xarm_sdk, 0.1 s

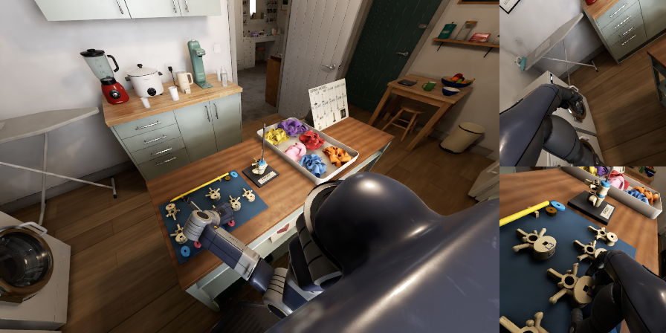R 458 -188 866, 29 3 -96, 9 -100 0, 34, tips 15 13 110, 15 80 111, 6 44 73, -10 40 66, -21 39 60. L 494 348 1273, 0 0 -100, -100 0 0, 96, tips 15 12 123, 21 -106 124, 4 -106 125, -13 -107 122, -28 -104 102. Base. Head -40 45. Camera 94 -52 1537, 54 -46 -70, -64 -76 0
right.set_servo_cartesian([458.1, -187.7, 866.5, 179.9, -17.2, 5.2])
right.set_gripper_position(305)
right.move_thumb(15.3, 12.6, 110.3)
right.move_index(15.4, 80.4, 111.3)
right.move_middle(6.2, 43.6, 73.4)
right.move_ring(-10.1, 39.7, 65.9)
right.move_little(-21.2, 39.3, 59.6)
left.set_servo_cartesian([494.3, 348.5, 1273.3, 179.9, -0.1, -90.0])
left.set_gripper_position(850)
left.move_thumb(15.1, 12.0, 123.1)
left.move_index(21.1, -105.7, 124.2)
left.move_middle(4.0, -106.2, 125.3)
left.move_ring(-12.5, -106.9, 121.5)
left.move_little(-28.1, -104.4, 102.2)
base.move(0.0, 0.0, 0.0)
head.move(-40.1, 44.6)

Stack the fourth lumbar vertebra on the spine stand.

right.set_servo_cartesian([457.4, -187.0, 864.5, 180.0, -17.2, 5.2])
right.set_gripper_position(300)
right.move_index(15.4, 80.4, 111.4)
right.move_middle(6.2, 43.7, 73.7)
right.move_little(-20.8, 39.3, 59.2)
left.set_servo_cartesian([494.3, 348.4, 1273.3, 179.9, -0.1, -90.0])
base.move(0.0, 0.1, 0.0)
head.move(-40.0, 44.6)
